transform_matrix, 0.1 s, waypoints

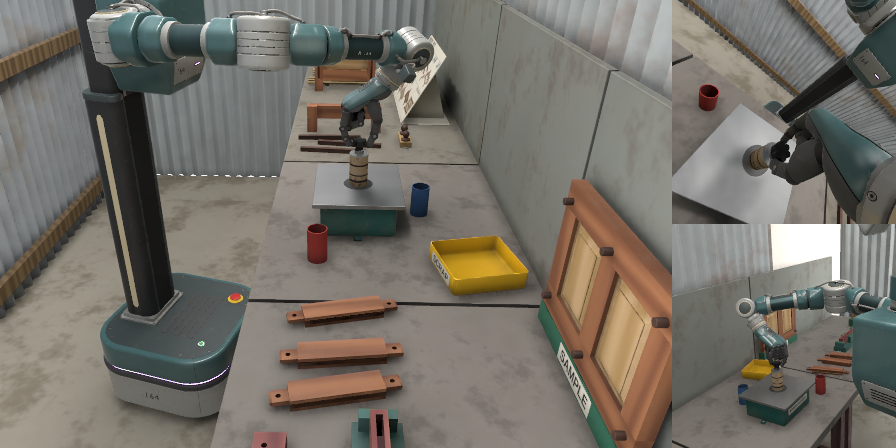R 544 -35 191, 0 0 -100, -96 -29 0, 18, tips 17 24 124, 15 68 125, 6 45 62, -10 43 56, -22 42 51. Base. Camera 826 -1180 634, -24 84 -48, 96 29 1
matrix: 0.290 -0.957 0.002 0.544 -0.957 -0.290 0.003 -0.035 -0.002 -0.003 -1.000 0.191; gripper: 0.018; thumb: 0.017 0.024 0.124; index: 0.015 0.068 0.125; middle: 0.006 0.045 0.062; ring: -0.010 0.043 0.056; little: -0.022 0.042 0.051
base: 0.000 0.000 0.000

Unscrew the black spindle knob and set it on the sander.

matrix: 0.023 -1.000 0.001 0.544 -1.000 -0.023 0.004 -0.035 -0.004 -0.001 -1.000 0.191; gripper: 0.029; thumb: 0.016 0.016 0.124; index: 0.015 0.076 0.125; middle: 0.006 0.044 0.069; ring: -0.010 0.040 0.061; little: -0.022 0.040 0.056
base: 0.000 0.000 0.001
